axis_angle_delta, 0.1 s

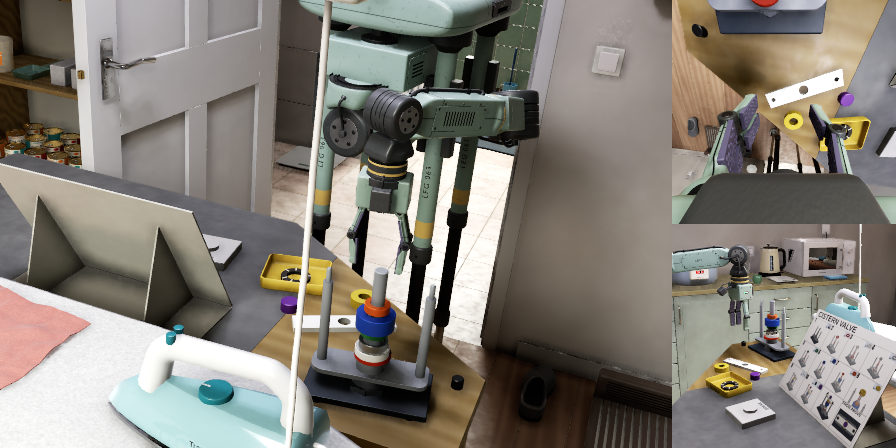R 607 255 154, 1 1 -100, 31 -95 -1, 65. Camera 1670 732 760, -80 -42 -43, -50 86 8

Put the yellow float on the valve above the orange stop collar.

position: -4.3 -2.7 -3.4; rotation: -0.80 0.60 0.04 0.6
